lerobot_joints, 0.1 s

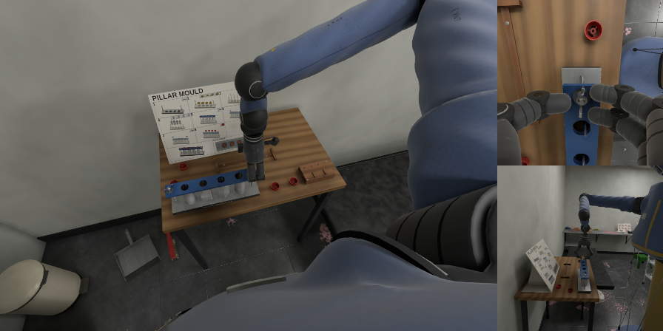R joints 101 45 -120 131 -69 -9 4, 546 -223 125, 1 0 -100, -98 20 -1, 20, tips 0 -22 159, 15 20 160, -15 21 160. Torso joints 828. Head -22 53. Camera 125 -35 785, 55 -22 -81, -38 -92 0
{"j1.pos": 101.1, "j2.pos": 45.0, "j3.pos": -119.6, "j4.pos": 131.1, "j5.pos": -68.5, "j6.pos": -8.6, "j7.pos": 4.3, "grip.pos": 13, "thumb_x.pos": 0.0, "thumb_y.pos": -22.1, "thumb_z.pos": 158.8, "index_x.pos": 15.2, "index_y.pos": 20.3, "index_z.pos": 159.8, "middle_x.pos": -15.2, "middle_y.pos": 20.6, "middle_z.pos": 159.8, "t1.pos": 828.3, "pan.pos": -22.4, "tilt.pos": 53.4}

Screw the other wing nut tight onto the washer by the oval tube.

{"j1.pos": 101.7, "j2.pos": 44.9, "j3.pos": -120.3, "j4.pos": 131.2, "j5.pos": -68.0, "j6.pos": -8.5, "j7.pos": 4.3, "grip.pos": 13, "thumb_x.pos": 0.0, "thumb_y.pos": -21.7, "thumb_z.pos": 159.1, "index_x.pos": 15.2, "index_y.pos": 21.1, "index_z.pos": 160.3, "middle_x.pos": -15.2, "middle_y.pos": 20.7, "middle_z.pos": 159.7, "t1.pos": 823.0, "pan.pos": -22.4, "tilt.pos": 53.4}
